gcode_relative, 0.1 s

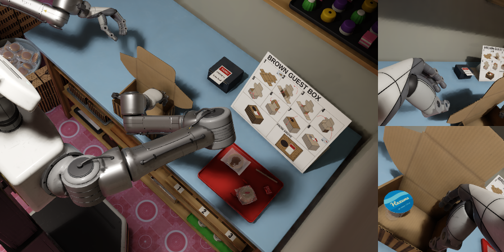R 527 -33 932, 8 1 -100, 99 11 8, 74, tips 11 6 134, 24 96 135, 6 96 135, -12 96 132. L 622 242 1063, -1 -71 -71, -100 0 1, 27, tips 15 -29 134, 25 -72 135, 6 -73 135, -11 -73 131. Base. Camera -54 -621 2213, 42 29 -86, 67 -74 8

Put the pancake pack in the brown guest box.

T1 G91 G1 X3.3 Y-21.8 Z-0.3 A0.1 B-0.1 C-0.2 S74.2
T2 G91 G1 X0.0 Y0.4 Z-0.1 A0.0 B0.0 C0.0 S27.3
